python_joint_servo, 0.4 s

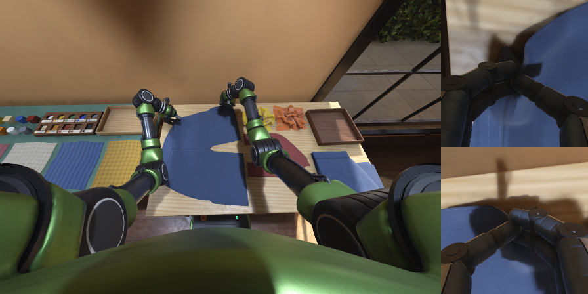R joints -10 39 61 37 -75 89, 768 -44 865, 37 0 -93, 1 -100 0, 0, tips 0 -2 140, 12 3 143, -12 4 144. L joints 14 26 84 43 -104 85, 647 279 855, 21 0 -98, 1 -100 0, 0, tips 0 5 140, 12 -6 144, -12 -7 144. Torso joints 578. Base. Head 0 62. Camera 100 1 1564, 47 0 -88, 0 -100 0
right.servo_j([-0.173, 0.683, 1.060, 0.652, -1.305, 1.559])
right.gripper.move(0.000)
right.move_thumb(0.000, -0.002, 0.140)
right.move_index(0.012, 0.003, 0.143)
right.move_middle(-0.012, 0.004, 0.144)
left.servo_j([0.241, 0.447, 1.461, 0.750, -1.813, 1.489])
left.gripper.move(0.000)
left.move_thumb(0.000, 0.005, 0.140)
left.move_index(0.012, -0.006, 0.144)
left.move_middle(-0.012, -0.007, 0.144)
torso.move(0.578)
base.move(0.000, 0.000, 0.000)
head.move(-0.002, 1.082)

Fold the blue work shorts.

right.servo_j([-0.178, 0.612, 1.274, 0.628, -1.379, 1.619])
right.move_thumb(0.000, 0.017, 0.128)
right.move_index(0.012, -0.013, 0.134)
right.move_middle(-0.012, -0.013, 0.134)
left.servo_j([0.262, 0.369, 1.613, 0.779, -1.779, 1.446])
left.move_thumb(0.000, -0.014, 0.129)
left.move_index(0.012, 0.011, 0.135)
left.move_middle(-0.012, 0.012, 0.134)
